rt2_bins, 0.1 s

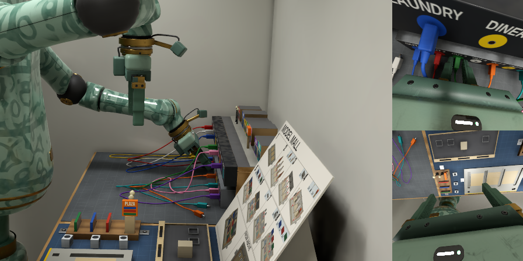R 325 -177 299, 0 0 -100, 0 -100 0, 110. L 592 342 32, 64 -9 -76, -16 -99 -1, 22. Base. Camera 224 -1349 539, 19 96 -23, 98 -18 3

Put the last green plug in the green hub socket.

0 128 128 128 128 128 128 0 128 128 128 128 128 128 204 128 128 128
